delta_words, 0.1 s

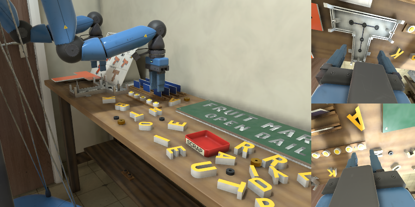R 3 275 1031, 0 100 0, 58 0 -82, 38. L -286 239 1299, 0 100 0, 58 0 -81, 94. Base. Camera 360, 0 32 95, 100 1 0

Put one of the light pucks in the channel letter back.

R down 8 L down 8 B500500500
